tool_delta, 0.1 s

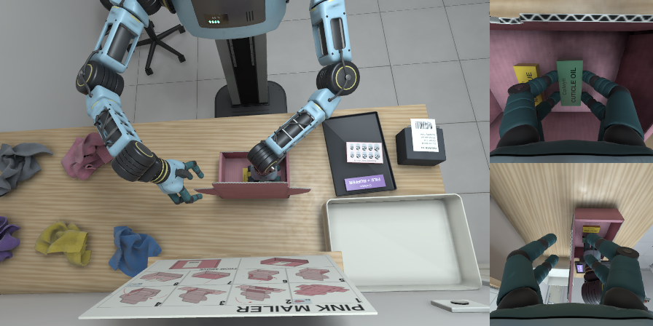R -210 765 153, 34 94 -7, 1 7 100, 42, tips 19 -29 131, 19 29 131, -19 29 131, -19 -29 131. L -15 971 224, 0 100 0, 100 0 -1, 28, tips 19 20 131, 19 -24 131, -19 -23 131, -19 21 131. Base. Camera 1793, -8 96 27, 100 9 0

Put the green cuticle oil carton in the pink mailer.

R500500500500500500501t500500500i500500501m500500500r500500500 L500500500500500500501t500502500i500498500m500498500r500502500 B500500500
